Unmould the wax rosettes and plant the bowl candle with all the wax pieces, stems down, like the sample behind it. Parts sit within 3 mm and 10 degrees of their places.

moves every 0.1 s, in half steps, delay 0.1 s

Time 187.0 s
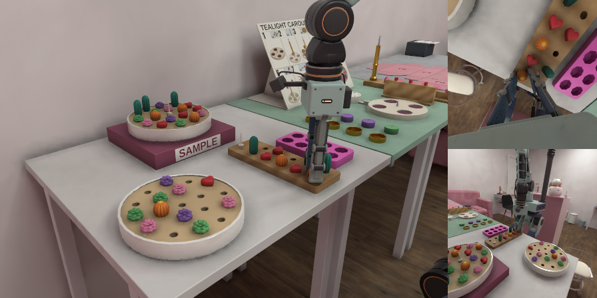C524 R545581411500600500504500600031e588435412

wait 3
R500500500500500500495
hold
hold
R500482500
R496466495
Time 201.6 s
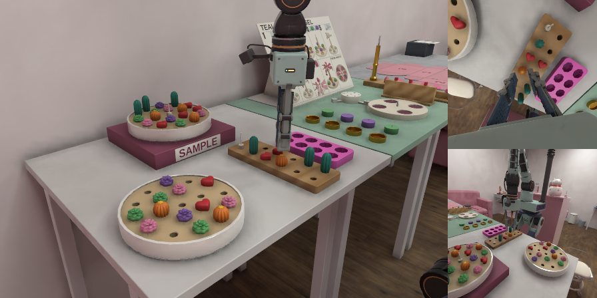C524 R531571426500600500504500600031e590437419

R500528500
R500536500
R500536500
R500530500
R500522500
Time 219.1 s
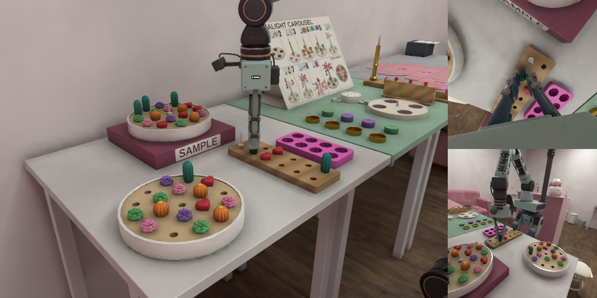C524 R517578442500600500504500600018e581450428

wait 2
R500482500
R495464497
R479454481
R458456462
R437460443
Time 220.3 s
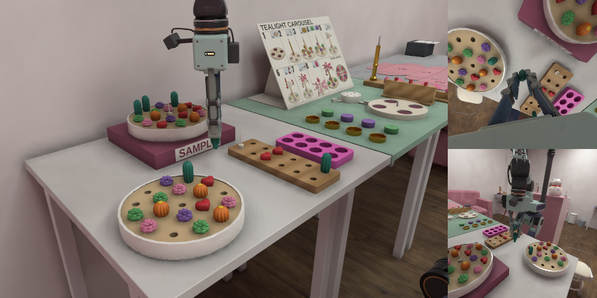C524 R493562420501600500504500600018e572452416

R416490424
R417492427
R424496434
R434502443
R450506456
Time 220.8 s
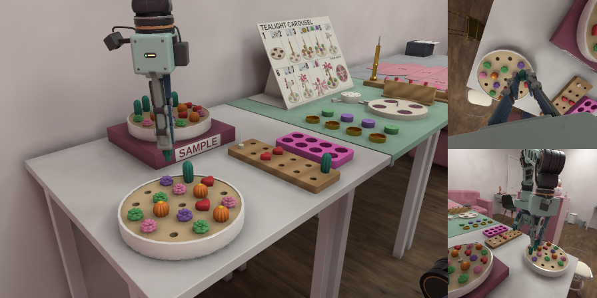C524 R471560400501600500503500600018e557467403

R462510467
R476510481
R488510492
hold
hold
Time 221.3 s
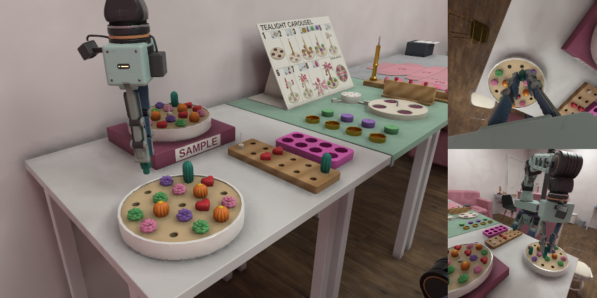C524 R464562394500600500503500600018e551479395

hold
hold
hold
R498516499
R498534499
R498542499
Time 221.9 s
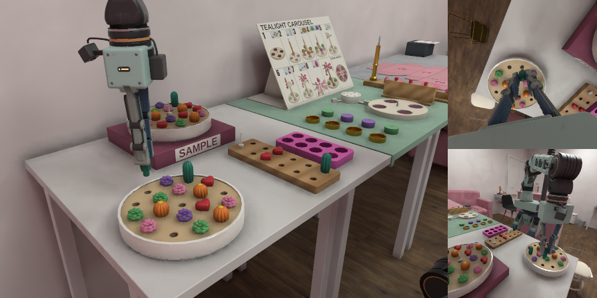C524 R464564394500600500503500600018e551480395

R500538500
R500528500
R499520502
R500514500
R500510500
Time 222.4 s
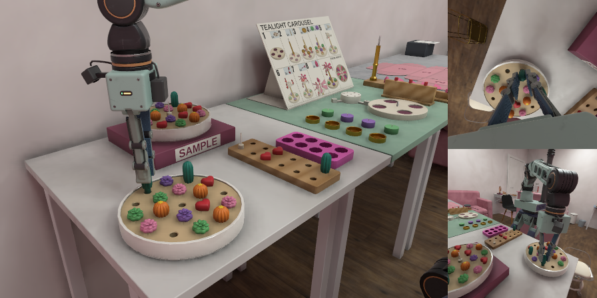C524 R464572393500600500503500600018e550484395

R500510500
R500508500
hold
hold
hold
R500500500500502500512
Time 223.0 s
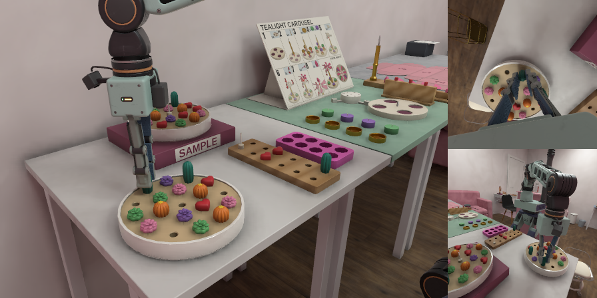C524 R464574394500600500503500600018e549485395

hold
hold
hold
hold
hold
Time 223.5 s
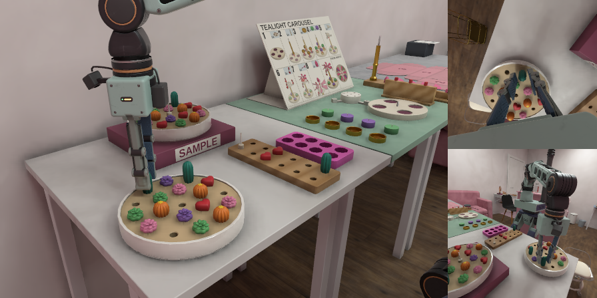C524 R464574394500600500504500600030e549485395

R500490500
R500474500
R512460508500498500500
R533456522e527432535
R558462542500498500500
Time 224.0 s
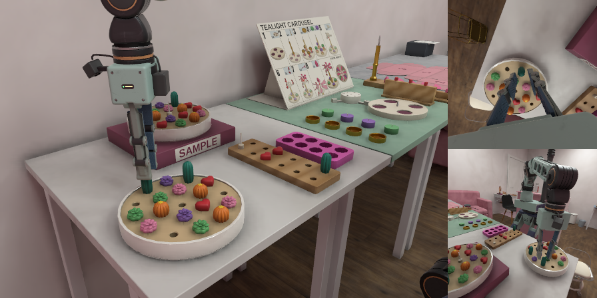C524 R465570394500600500504500600030e550481396

R579474554498496499500
R592486560498496499500
R597496564498496499500
R598502562498496499500
R597506561501496498500
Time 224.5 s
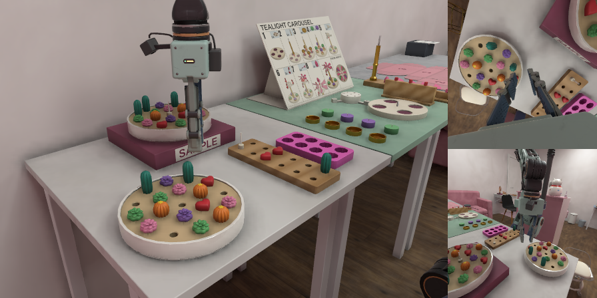C524 R488563411499600499500501600030e566456411

R599510565501496498500
R596512565499496497500
R588516560499496497500
R579518551
R566518542
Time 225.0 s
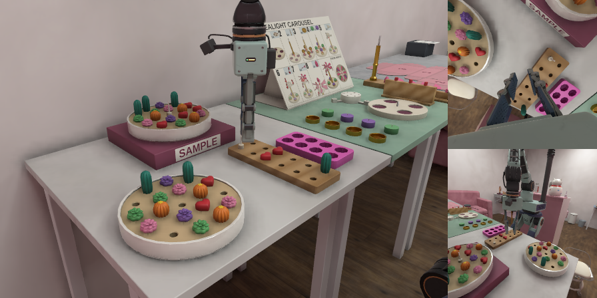C524 R512566427499600500497500600030e582443420

R548520533501498498500
R530518520
R515514510
R507510504
hold
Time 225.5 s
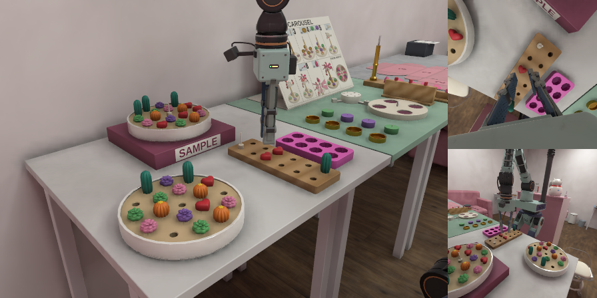C524 R524571435500600500496500600030e587441424

hold
hold
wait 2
R498514499
R498528499497498501500
R500534500
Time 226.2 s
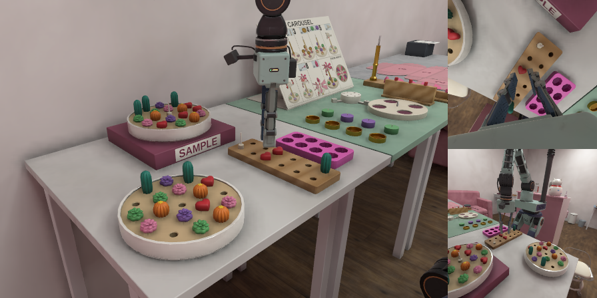C524 R524574435500600500496500600030e586442424

R500534500500500500500
R498530499
R500522500
R502512501
hold
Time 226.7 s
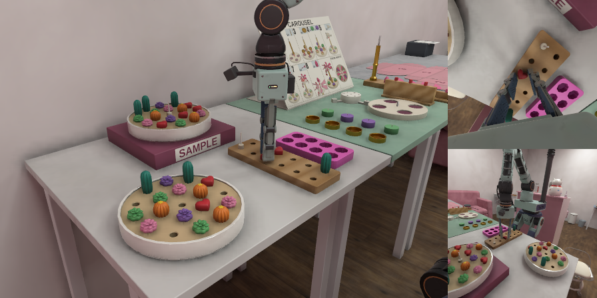C524 R524581435500600499495501600030e583447426

hold
R500500500500500500489
hold
hold
hold
hold
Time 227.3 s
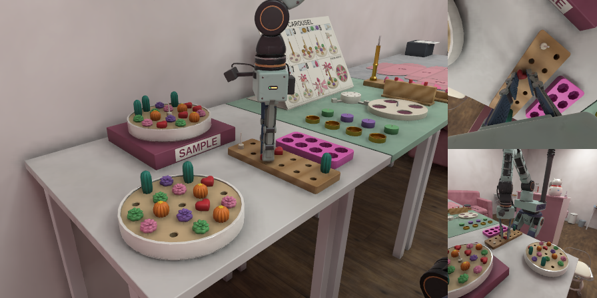C524 R524582435500600499495501600023e582447426

R500498500500500500495
hold
R500500500
hold
R500498500
R500482500
R496466495
R483458472
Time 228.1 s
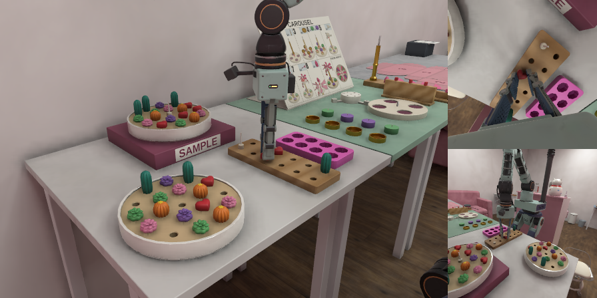C524 R524580435500600499495501600023e583446426

R468458447
R454458425
R447464411
R443470403500502500500e473502458
R444476404e471508461
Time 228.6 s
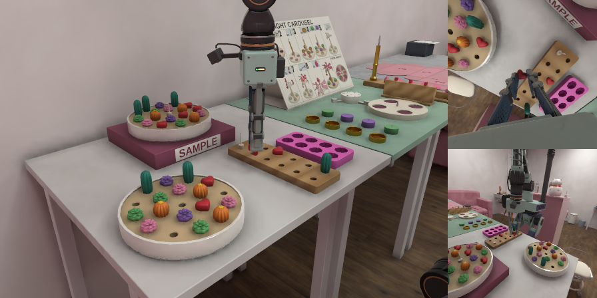C524 R514569419500600499495501600023e581442417

R449482415
R456488426
R464496439
R473502455
R482504473
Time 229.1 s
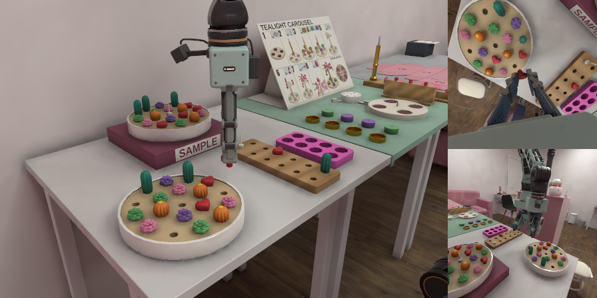C524 R502564397501600500496500600023e573445406

R493506488
R498504496
R500502500
hold
hold
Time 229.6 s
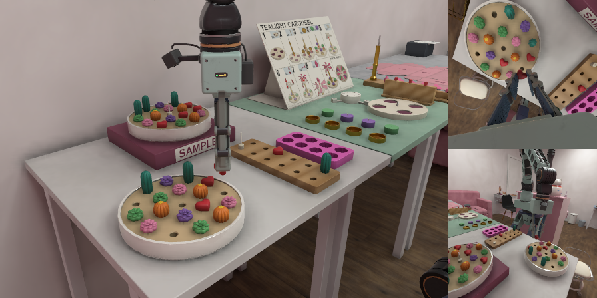C524 R499566393500600499496501600023e571447405

hold
R502516501
R502534501
R502542501
R502538501
R500530500
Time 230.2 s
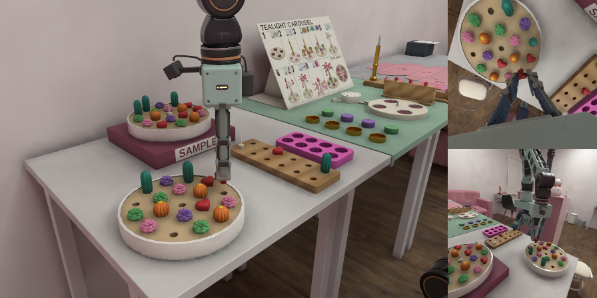C524 R499571393500600499496501600023e569449405

R500520500
R500512500
R501510498
R500512500
R500512500
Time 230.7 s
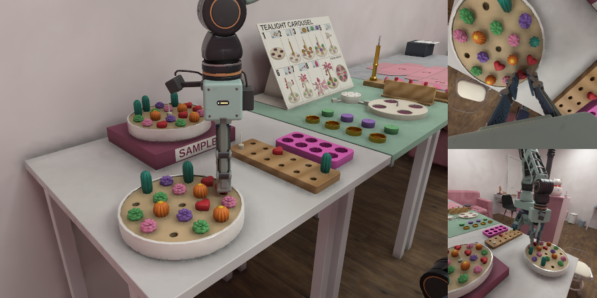C524 R499576393500600499496501600023e567452405

hold
hold
hold
R500500500500500500510
R500500500500500500507
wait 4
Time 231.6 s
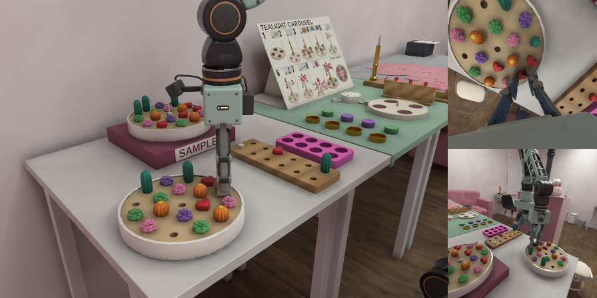C524 R500578393500600499496501600023e566453405

hold
hold
R500492500
R500476500
R510464514500498500500
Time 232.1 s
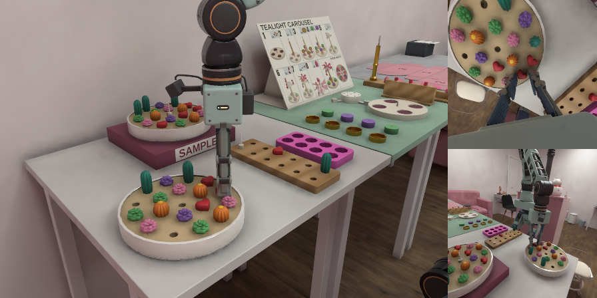C524 R499578393500600499496501600030e567452405

R526462537500490500500
R541470561500484500500
R551478578500480500500
R558484585500476500500
R559490588500476500500
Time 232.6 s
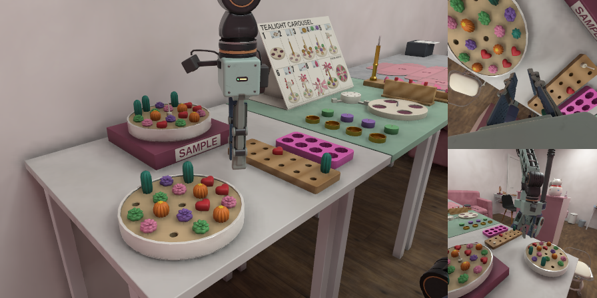C524 R508569406500600500485500599030e576444412

R561496592500476500500
R560500589501476498500
R556504581501478498500
R550506575500480500500e540500544
R541510561500484500500
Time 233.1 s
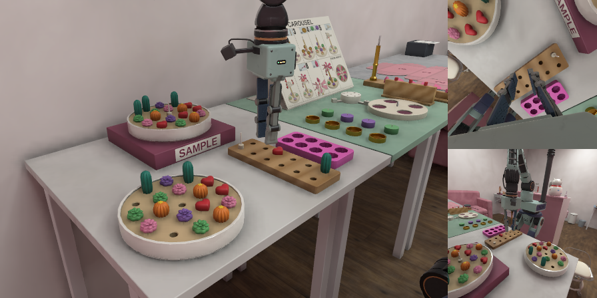C524 R522568428500600500465500594030e589440424

R533514547501488498500
R520512531501492498500
R509510516
R503508507
hold
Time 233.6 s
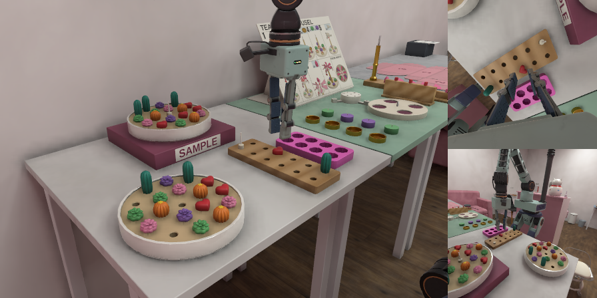C524 R531571441500600499454501589030e595441431

R500500500500500500500
hold
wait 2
R500514500
R498528499
R498538499
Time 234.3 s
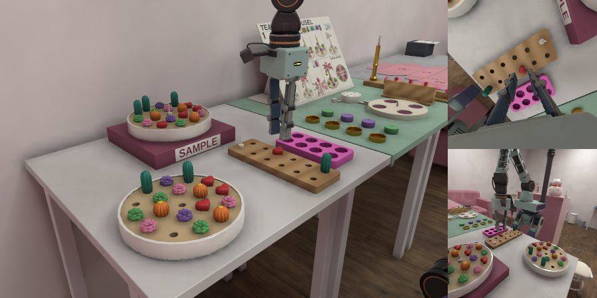C524 R531572441500600500454500589030e594442431

R500536500
R500530500
R500522500
R500512500
hold
